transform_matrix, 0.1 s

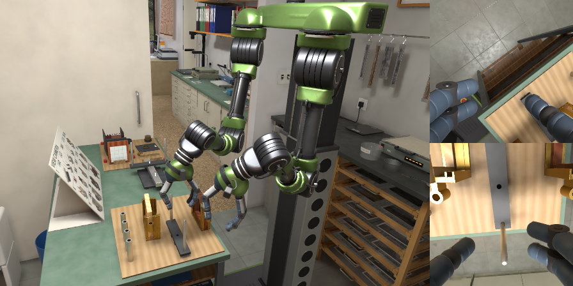R 482 135 1049, 0 6 -100, -100 0 0, 51, tips 0 -35 146, 12 33 146, -12 33 146. L 431 330 1108, 26 0 -97, 74 -64 20, 46, tips 0 32 145, 12 -31 147, -12 -31 147. Base. Camera 723 940 1605, -37 -85 -38, -92 39 4
right matrix: -0.001 -1.000 -0.002 0.482 -0.998 0.001 0.064 0.135 -0.064 0.002 -0.998 1.049; gripper: 0.051; thumb: 0.000 -0.035 0.146; index: 0.012 0.033 0.146; middle: -0.012 0.033 0.146
left matrix: 0.620 0.740 0.260 0.431 0.766 -0.643 0.001 0.330 0.167 0.199 -0.966 1.108; gripper: 0.046; thumb: 0.000 0.032 0.145; index: 0.012 -0.031 0.147; middle: -0.012 -0.031 0.147
base: 0.000 0.000 0.000

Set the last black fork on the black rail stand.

right matrix: -0.001 -1.000 -0.002 0.482 -0.998 0.001 0.064 0.135 -0.064 0.002 -0.998 1.044; index: 0.012 0.034 0.146; middle: -0.012 0.034 0.146
left matrix: 0.620 0.740 0.260 0.431 0.766 -0.643 0.001 0.330 0.168 0.198 -0.966 1.108
